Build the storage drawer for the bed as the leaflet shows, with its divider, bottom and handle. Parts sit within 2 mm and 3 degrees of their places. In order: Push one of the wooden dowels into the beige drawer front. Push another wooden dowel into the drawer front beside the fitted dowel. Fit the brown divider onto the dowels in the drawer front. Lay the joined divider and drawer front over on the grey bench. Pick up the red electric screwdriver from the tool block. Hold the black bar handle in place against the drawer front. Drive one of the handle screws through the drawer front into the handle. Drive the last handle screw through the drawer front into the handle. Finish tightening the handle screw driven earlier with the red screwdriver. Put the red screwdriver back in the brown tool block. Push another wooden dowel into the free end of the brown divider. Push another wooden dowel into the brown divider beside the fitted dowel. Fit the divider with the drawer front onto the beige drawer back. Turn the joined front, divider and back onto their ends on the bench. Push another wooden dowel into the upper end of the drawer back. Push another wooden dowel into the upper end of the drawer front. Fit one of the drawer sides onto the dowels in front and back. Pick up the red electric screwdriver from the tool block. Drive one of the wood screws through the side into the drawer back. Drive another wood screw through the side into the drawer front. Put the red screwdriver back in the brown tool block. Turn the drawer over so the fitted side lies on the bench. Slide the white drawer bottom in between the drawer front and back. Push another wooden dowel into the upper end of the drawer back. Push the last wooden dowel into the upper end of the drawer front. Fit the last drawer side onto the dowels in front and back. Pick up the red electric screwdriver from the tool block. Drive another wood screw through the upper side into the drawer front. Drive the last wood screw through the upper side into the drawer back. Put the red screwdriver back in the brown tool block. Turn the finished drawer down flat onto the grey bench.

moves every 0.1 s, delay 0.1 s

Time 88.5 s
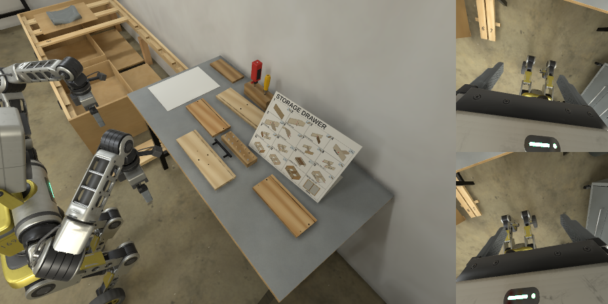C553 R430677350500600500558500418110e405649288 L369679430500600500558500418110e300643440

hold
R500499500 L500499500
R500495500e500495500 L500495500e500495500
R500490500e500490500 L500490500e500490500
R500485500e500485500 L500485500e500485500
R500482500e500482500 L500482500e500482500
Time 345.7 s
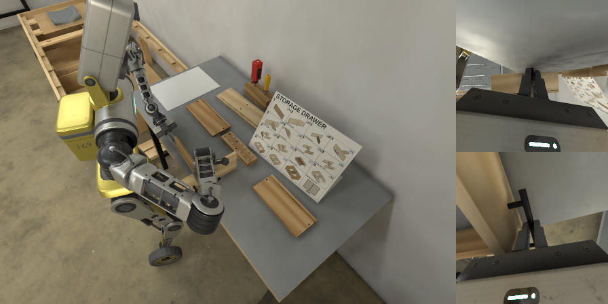C553 R477737384499600500555501417011e485654317 L437746445557552437581476553015e380673531

L498500503
hold
L499501502
L497501505
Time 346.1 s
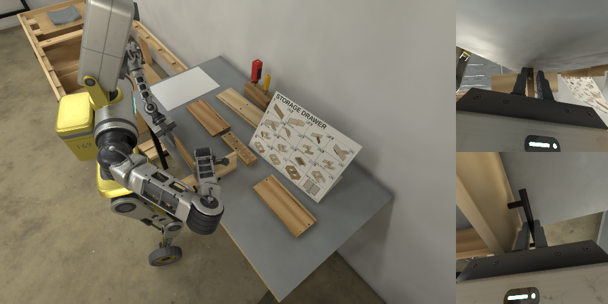C553 R477737384499600500555501417011e484654317 L436745445557552437581476553020e380673531

L495500508
L494496512501501500500
L495488513501503500500
L502473509501507499500
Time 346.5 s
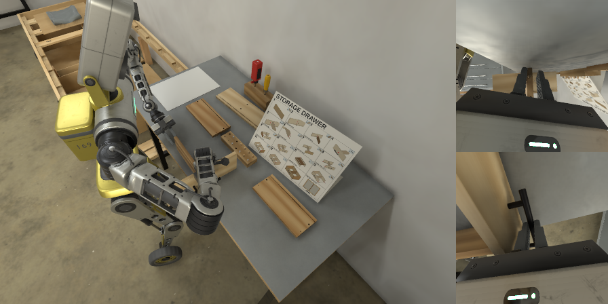C553 R477737384499600500555501417011e484654317 L434743450556553436582475552020e377667532

L511460503503510499500
L519451497504513499500
L523448493505515498500
L526448493506516497500
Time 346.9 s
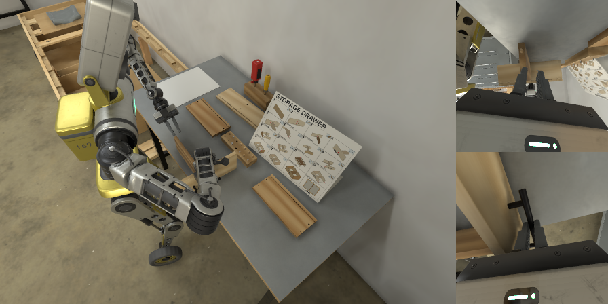C553 R477737384500600500555500417011e484654317 L441724449545555430589471535020e374657534

L528450493508518497500
L530451492510520497500
L533454492513521497500
L537459493516522496500
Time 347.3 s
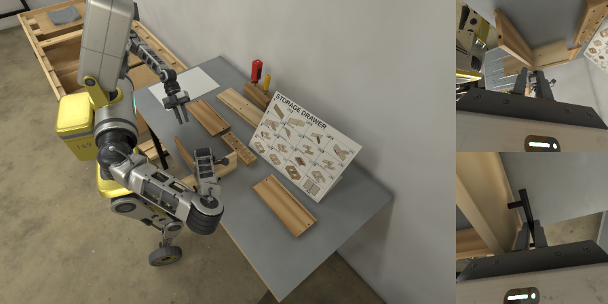C553 R477737384500600500555500417011e484654317 L454703447528564429593464504020e387659535

L541465494519522494500
L543474495523522493500e580499483
L544484496525521492500e577487476
L545495496527519491500e569483471
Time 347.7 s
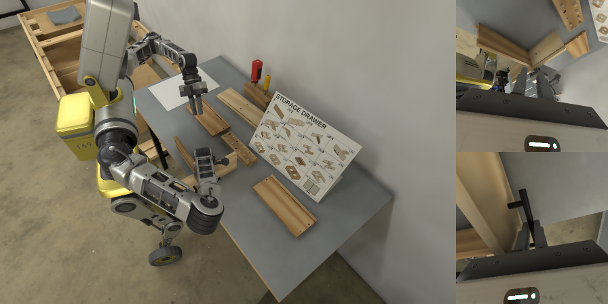C553 R477737384500600500555500417011e484654317 L472691444514583446584461462020e419660528

L546506497528517490500
L547517498530514489500
L546526498530512488500
L545534499530509487500
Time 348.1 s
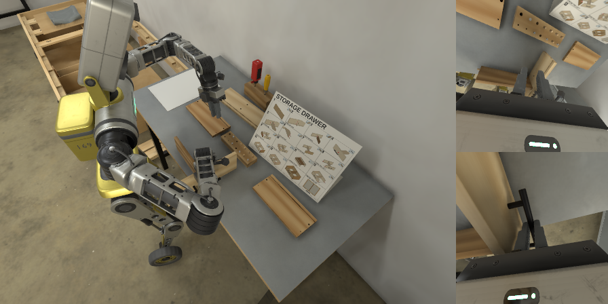C553 R477737384500600500555500417011e484655317 L492696443519596481567473431020e442654513

L544541499529507486500
L542547499528505486500
L538549499525504486500
L530549499520502488500e517512464
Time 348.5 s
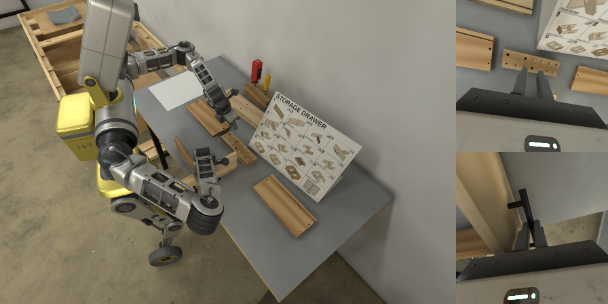C553 R477737384500600500555500417011e484655317 L508712443535592515558491419020e452655500

L522546500515501490500
L514538500509501493500
L505530500504500497500
L501520500501500499500
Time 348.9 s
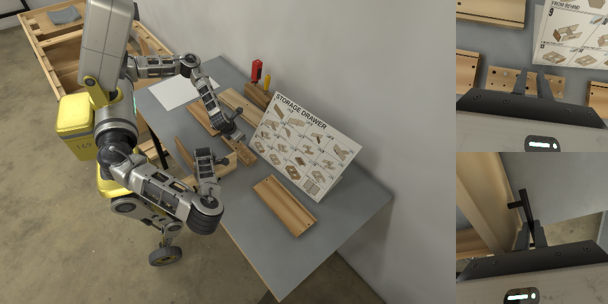C553 R477737384500600500555500417011e484654317 L517730443546583532556500417020e458662485

L500512500
L499506500
hold
hold
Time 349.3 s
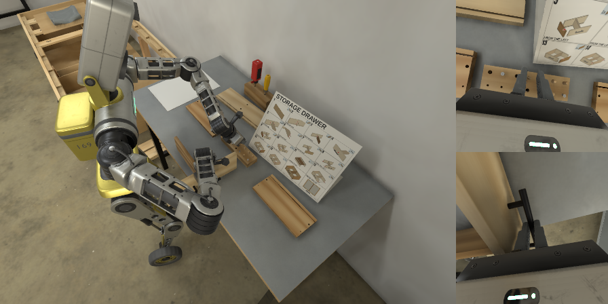C553 R477737384500600500555500417011e484654317 L517733443547582532556500417020e458663485

hold
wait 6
L500503500
L500505500
L500508499
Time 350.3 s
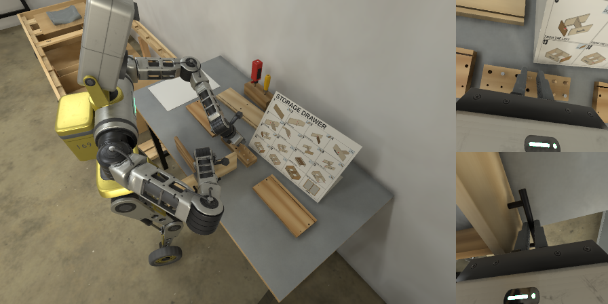C553 R477737384500600500555500417011e484654317 L517734443547583532556500417020e458664485

L500510499
L499510500
L499507500500500500480
hold
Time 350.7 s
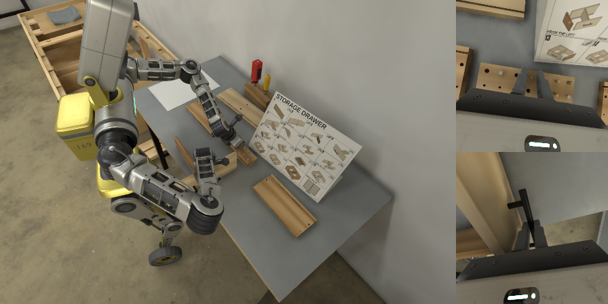C553 R477737384500600500555500417011e484654317 L517737443547583532556500417019e458666484

hold
hold
hold
L500496500
L499491500
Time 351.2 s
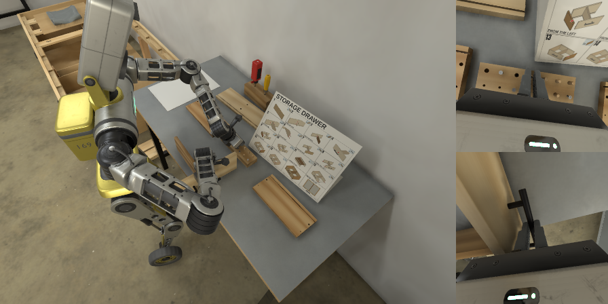C553 R477737383500600500555500417011e484654317 L516737443547582532556500417006e458666484

L496483503498500502500
L491478508495499505500
L480480518489496511500
L467485526484494517500
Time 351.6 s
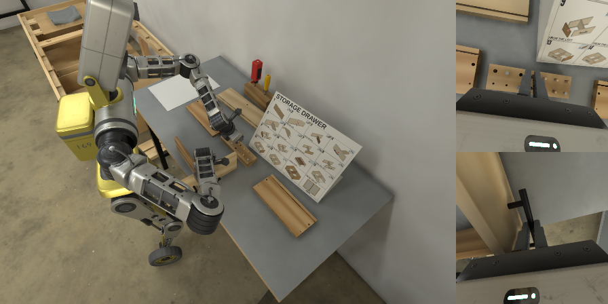C553 R477737383500600500555500417011e484654317 L512729446539588526558498419006e456661492

L459490530479492521500
L455492529476490523500
L453493526475489523500
L453494523475488522500
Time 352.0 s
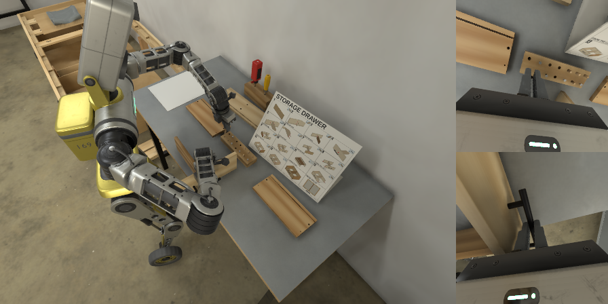C553 R477737383500600500555500417011e484654317 L494725458508600497570492429006e441660513

L454494521474486522500
L455494519474484521500
L456495516475482520500
L456496512476481519500
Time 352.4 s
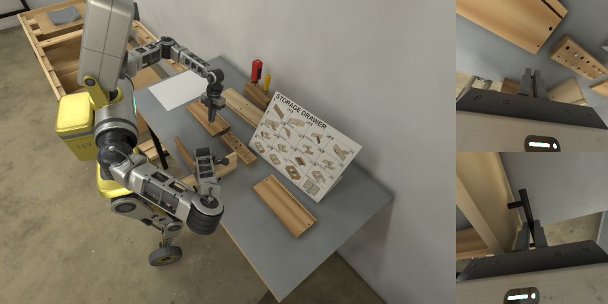C553 R477737383500600500555500417011e484654317 L474722467485590460587493450006e422663526

L458497509478480518500
L460498506479478518500
L461500502480476517500
L461502498482475517500
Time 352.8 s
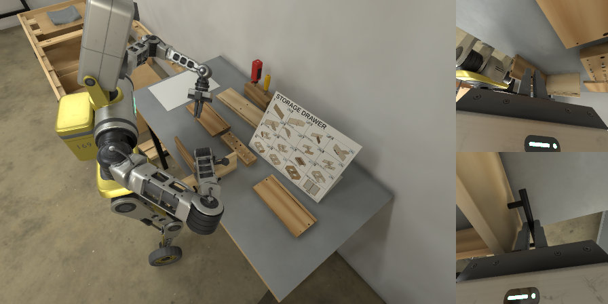C553 R477737383500600500555500417011e484654317 L457722469483568428598506482006e401665533

L462505494484473517500
L464507490486472517500
L465511484489471517500
L466514479492471517500
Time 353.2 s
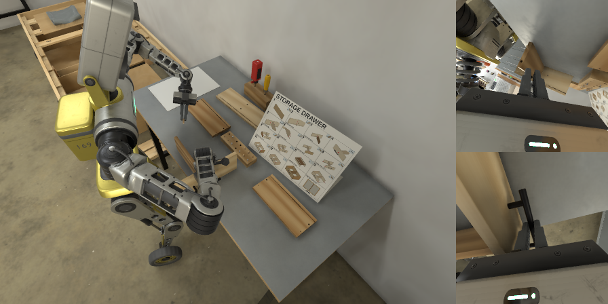C553 R477737383500600500555500417011e484654317 L443724466499550414595526514006e386662534

L470517474495474516500
L477517471498478514500
L488513473499485510500
L498508478500491505500
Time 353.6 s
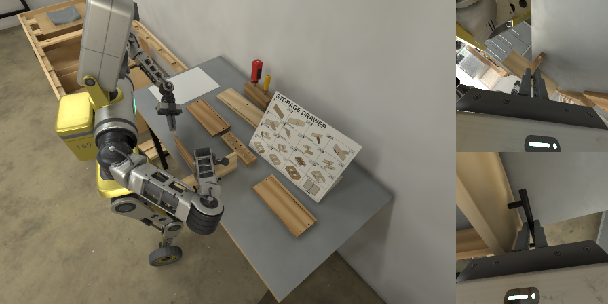C553 R477737383500600500555500417011e484654317 L431731453521547414575549545006e376659534

L503503485
L504501491
L503500496
hold
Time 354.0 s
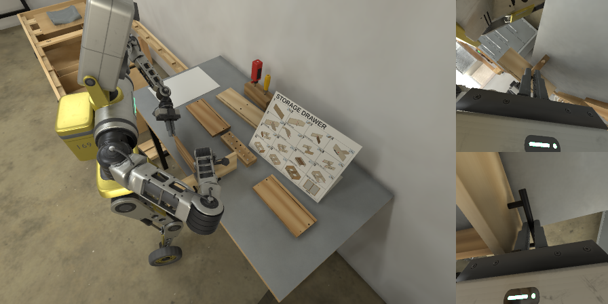C553 R477737383500600500555500417011e484654317 L432732449523547415573550547006e378662534

hold
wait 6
L501501498
L501502496
L503502494500501500500
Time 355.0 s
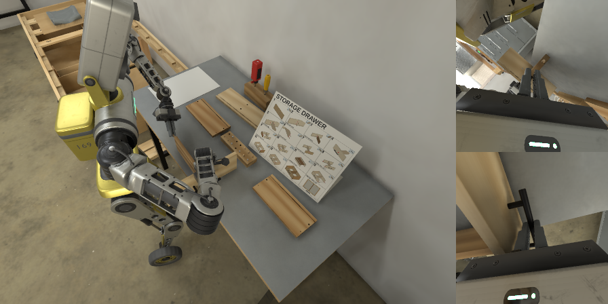C553 R477737383500600500555500417011e484654317 L433732448523547415573550547006e378662534

L504501492
L506500491
L506501490
L507501489
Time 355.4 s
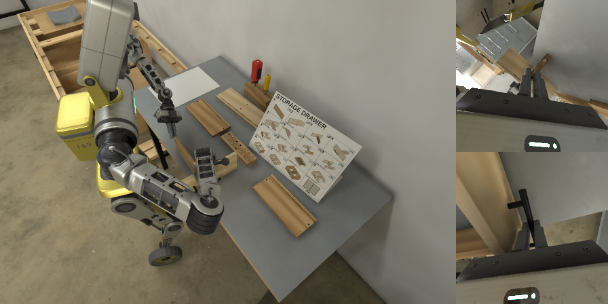C553 R477737383500600500555500417011e484654317 L434733445522547415574550546006e381665533

L508501488e514506500
L508501487
L508501487
L507501488
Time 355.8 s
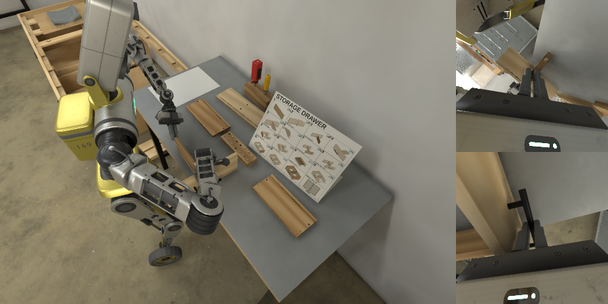C553 R478737382501600498555498417011e484654317 L436732442522547415573550546006e385666533

L506501489
L505501491499500500500
hold
hold
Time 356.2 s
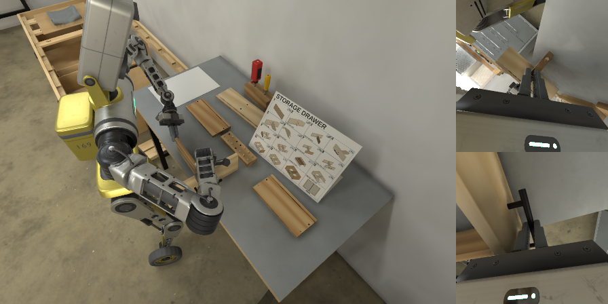C553 R479737382501600498555497417011e484654317 L437733441522548415573550546006e386667533

hold
R495500507503500502513 L503500495
R495499507 L501501498
R497494503 L497501503
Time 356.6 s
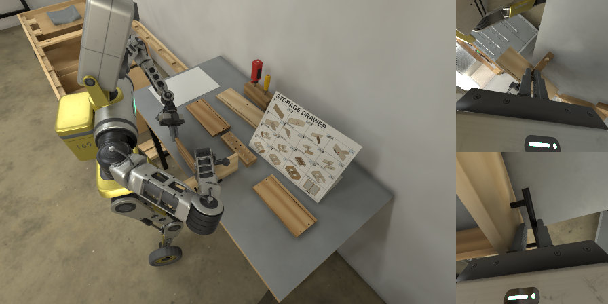C553 R478737383500600499555499417023e484654317 L437733441522547414573550546006e386667533

R497487503 L494501508
R500476501500501500500 L493501510
R505468497500504500500 L494501509500500500514
R514464489502511500500
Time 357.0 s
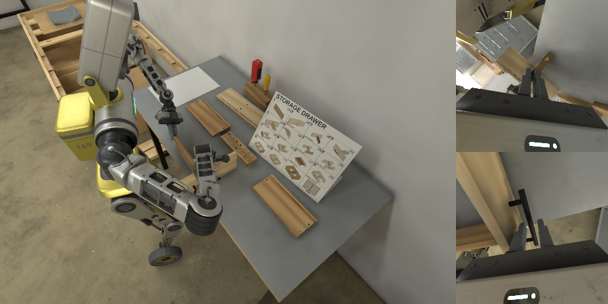C553 R478728383500600500553500415024e483650314 L435733444522547414573550546015e382665533

R523463482504517499500 L498501503
R529463474506523499500 L497500504
R532462470507527499500 L494499509
R529460467509529499500 L491494516498502501500
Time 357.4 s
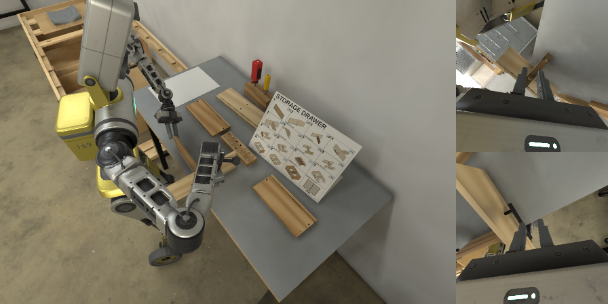C553 R490712373503600508524507403024e470645299 L434733447522547414573550546020e380663534

R525458465512529499500 L490488522495506503530
R519458463514528499500 L493478522492512506500
R515458463516527499500 L496469518491518509500
R509458464518526499500 L500467509496524512500
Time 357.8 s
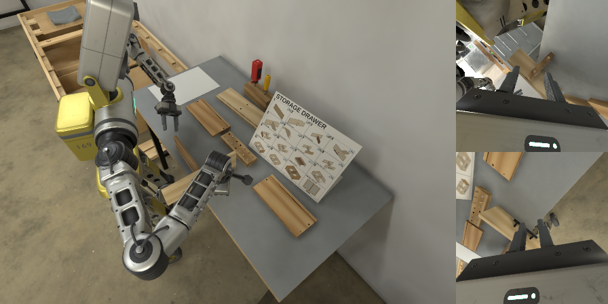C553 R499693357511596526483527405024e449647286 L430724455504539408575560529050e378659534

R505461466518523499500 L504470501503528513500
R502471474514517499500e464516492 L507477492512527512500
R500482484510511499500e479512497 L510484486520524509500
R500491492 L513490479526520505500
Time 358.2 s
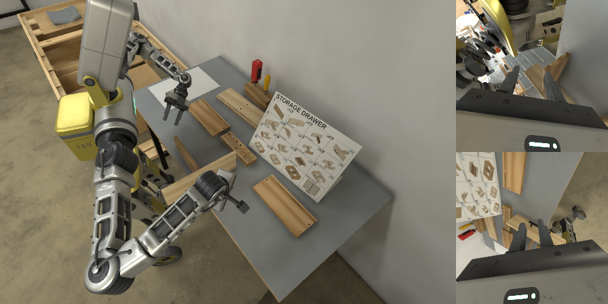C553 R500680346521588542460547421024e433653281 L433714453463549421571570511050e396664534

L515494475530516502500e570500485
R500501500500500500500 L517498471532511498500e575493476
L519500469533507495500
R500500500 L521502466533504492500
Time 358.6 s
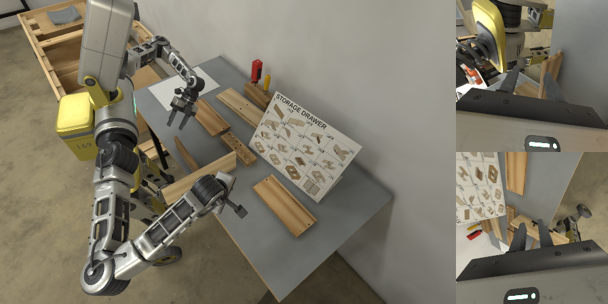C553 R500680345522588542459548422024e432653281 L440712441453578459575560528050e427662524

L522503463532501489500
L523504460531499486500
L523505459530498484500
L522508461526497484500
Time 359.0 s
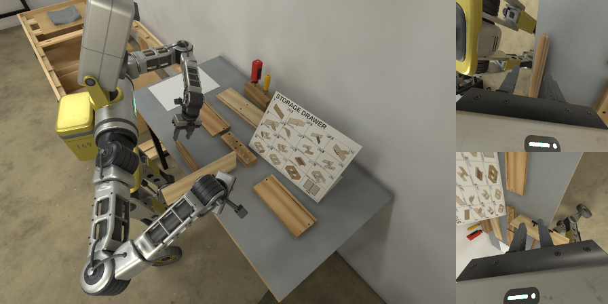C553 R500680345522588542460548422024e432653281 L449714427467594496583531547050e449656504

L519511465522497485500
L512516477514497489500
L504520489507498494500
L500518498502499498500
